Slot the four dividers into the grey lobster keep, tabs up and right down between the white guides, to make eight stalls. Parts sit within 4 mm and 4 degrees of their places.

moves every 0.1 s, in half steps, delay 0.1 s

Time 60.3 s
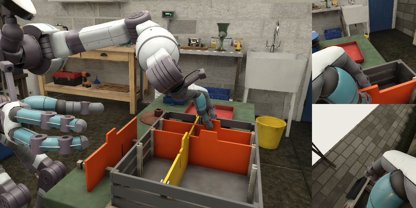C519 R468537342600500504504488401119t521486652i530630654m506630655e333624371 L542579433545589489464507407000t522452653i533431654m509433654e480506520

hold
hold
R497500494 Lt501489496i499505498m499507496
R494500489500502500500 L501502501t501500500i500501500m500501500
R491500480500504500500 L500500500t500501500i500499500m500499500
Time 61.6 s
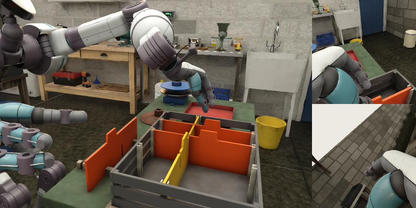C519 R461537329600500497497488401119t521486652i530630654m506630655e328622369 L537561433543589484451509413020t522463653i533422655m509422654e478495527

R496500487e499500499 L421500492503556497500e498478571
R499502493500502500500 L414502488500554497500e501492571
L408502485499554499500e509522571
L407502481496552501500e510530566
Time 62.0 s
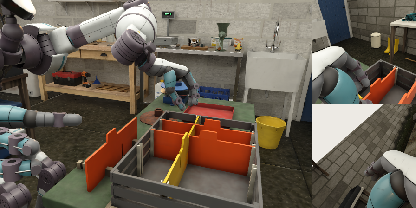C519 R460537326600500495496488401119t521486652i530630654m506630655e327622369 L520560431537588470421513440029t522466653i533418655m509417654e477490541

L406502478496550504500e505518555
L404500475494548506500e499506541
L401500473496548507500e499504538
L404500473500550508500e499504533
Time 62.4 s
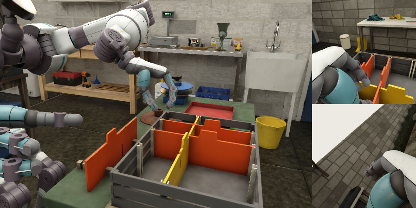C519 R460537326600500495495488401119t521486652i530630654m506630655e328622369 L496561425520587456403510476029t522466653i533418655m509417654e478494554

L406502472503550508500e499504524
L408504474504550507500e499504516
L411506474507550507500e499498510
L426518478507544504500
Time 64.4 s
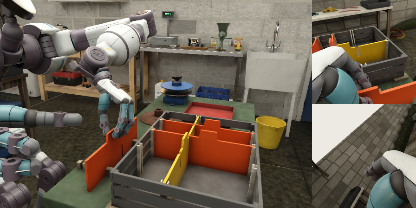C519 R460537326600500495495488401119t521486652i530630654m506630655e328623369 L464580415490590458405504532011t521459653i533428655m509427655e482504553

Lt500496500i500506500m500505500
Lt500496500i500506500m500505500
Lt499500500i500502500m500501500
Lt501492497i499504498m499503498
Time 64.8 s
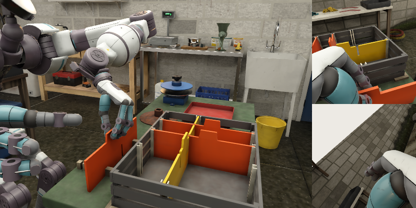C519 R460537326600500495495488401119t521486652i530630654m506630655e328623369 L464580415490590458405504532003t522456653i534433655m509432655e482504553

Lt502482494i498508496m499507496
Lt503476491i497511495m499510495
Lt503478492m499509495
Li498512495m499510495
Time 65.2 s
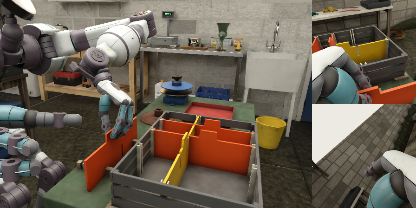C519 R460537326600500495495488401119t521486652i530630654m506630655e328623369 L464580415490590458405504532000t521454653i534434655m509433654e482504553

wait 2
L500492500
L500482500
L499466501
L499452501e492468511
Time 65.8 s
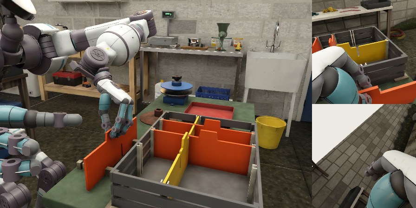C519 R460537326600500495495488401119t521486652i530630654m506630655e328623369 L464579415490590458405504532000t522455653i535434654m509433654e481504553

L500430500e486454511
L500414500e483450514
L499408501e482450516
L500408500e482452516
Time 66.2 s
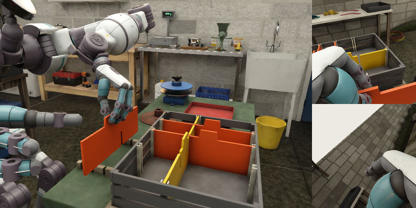C519 R460537326600500495495488401119t521486652i530630654m506630655e328622369 L464563415490590458405504532000t522455653i535435654m509433654e478493556

L500416500e493486513
L500432500e500504508
L501464501
hold
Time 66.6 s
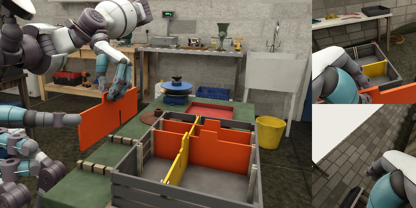C519 R460537326600500495495488401119t521486652i530630654m506630655e328623369 L464548416490590458405504532000t522455653i535435654m509433654e477491558

hold
hold
L501482499
L506464497500496500500
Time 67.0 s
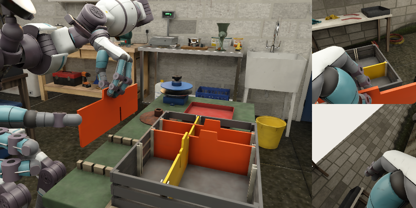C519 R460537326600500495495488401119t521486652i530630654m506630655e328622369 L464547415490590458405504532000t522455653i535435654m509433654e477491558

L521456490500482500500e501496479
L537464483500470500500e505504458
L551480474500460500500e504496445
L558494470499452501500e498484434
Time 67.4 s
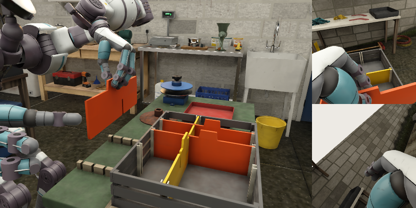C519 R460537326600500495495488401119t521486652i530630654m506630655e328623369 L470538413496590457402504518000t522455653i535435654m509433654e477490551

L561500470499450499500e494480424
L561500470499450499500e492484419
L561502470499448499500e491488415
L562504468499448499500e488490412
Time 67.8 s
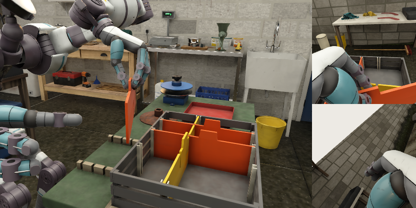C519 R460537326600500495495488401119t521486652i530630654m506630655e328622369 L483538407510590457402503482000t522455653i535435654m509433654e476487535

L562502468499450499500e485492412
L562502468499450499500e484498411
L562500468500448497500e482506407
L563502467500448497500e479510404
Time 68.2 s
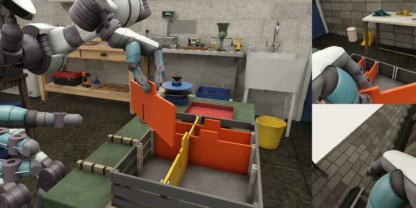C519 R460537326600500495495488401119t521486652i530630654m506630655e328623369 L495539401523589461412502452000t522455653i535435654m509433654e474486522

L563504467499450499500e475510403
L563504467499450499500
L563502467500450497500
L562502466500450497500
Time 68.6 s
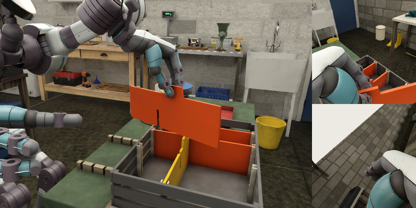C519 R460537326600500495495488401119t521486652i530630654m506630655e328623369 L510539394537589473439502421000t522455653i535435654m509433654e467491497

L555502470500456497500
L546506476500462497500e467552411
L534516483499472496500e475550434
L523530489499482496500e483536455
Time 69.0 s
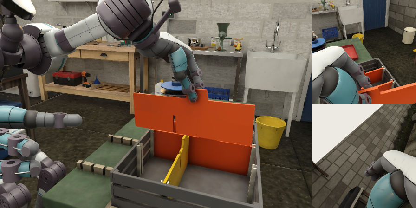C519 R460537326600500495495488401119t521486652i530630654m506630655e328622369 L521540388543589486465502406000t522455653i535435654m509433654e460500478

L513526496500492497500
L504516499
L500508503
L499502501
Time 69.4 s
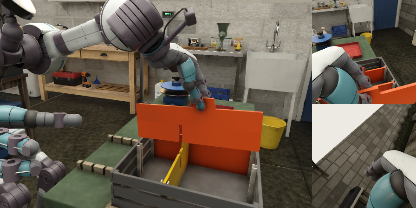C519 R460537326600500495495488401119t521486652i530630654m506630655e328622369 L524545387545589488470502405000t522455653i535435654m509433654e459503476

L500500500t503478492i496512495
hold
L500500500500498500500
L500504500
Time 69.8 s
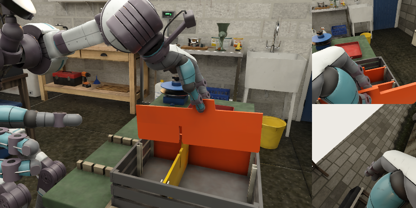C519 R460537326600500495495488401119t521486652i530630654m506630655e328622369 L524546387545588488470502405000t521454653i534434654m509433654e459503476

L499510499
L499512499500498500500
L500512500
L500512500
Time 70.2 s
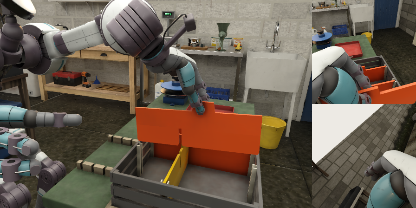C519 R460537326600500495495488401119t521486652i530630654m506630655e328622369 L524548387545588489472502404000t521454653i534434654m509433654e459505475

L500514500
L500516500
L500518500
L499520501
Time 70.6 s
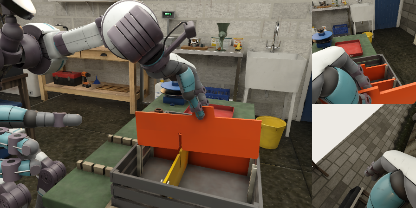C519 R460537326600500495495488401119t521486652i530630654m506630655e328622369 L524551387545588489472502404000t521454653i534434654m509433654e460507475

L497522500501500501500
L500526500501500504500
L500532497503500508500
L504530499
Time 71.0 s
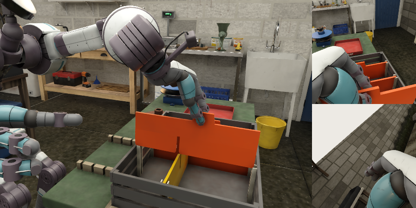C519 R460537326600500495495488401119t521486652i530630654m506630655e328622369 L524556387543589489472502404000t522454653i534434654m509434654e460510474

L506526497503500506500e494514489
L504518499e494504489
hold
hold
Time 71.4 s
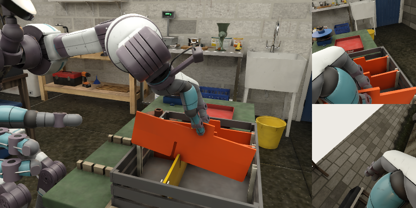C519 R460537326600500495495488401119t521486652i530630654m506630655e328623369 L525561387540591491472503404000t522455653i533434654m509434654e459512472

hold
L500478500
L499456499499500499500
L499442499
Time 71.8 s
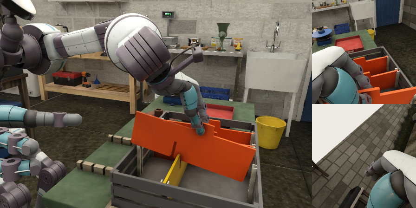C519 R460537326600500495495488401119t521486652i530630654m506630655e328622369 L525560387540591491472503404000t522455653i533434654m509434654e459511472

L497444500
L499446501
L499450501
L500466500
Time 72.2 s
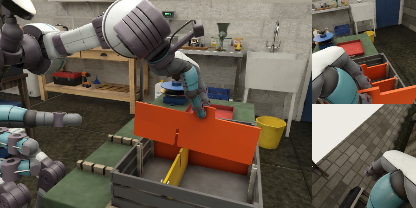C519 R460537326600500495495488401119t521486652i530630654m506630655e328622369 L525548387540591491472503404000t522455653i533434654m509433654e457506472

hold
hold
hold
hold
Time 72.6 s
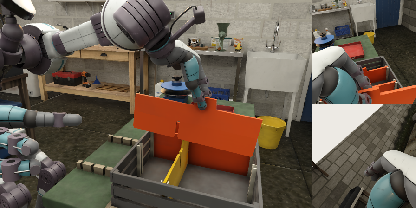C519 R460537326600500495495488401119t521486652i530630654m506630655e328622369 L525544387540591491472503404000t522455653i533434654m509433654e456504471

L499502501500500497500
L496504501499500496500e504492510
L496508501497500492500
L497506503497500492500
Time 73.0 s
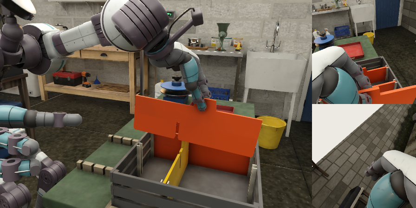C519 R460537326600500495495488401119t521486652i530630654m506630655e328622369 L524545387542590490472503404000t522455653i533434654m509433654e457504472

L497510503497500492500
L496510501496502490500
L494510503497502489500
L496508504499500490500e513512513
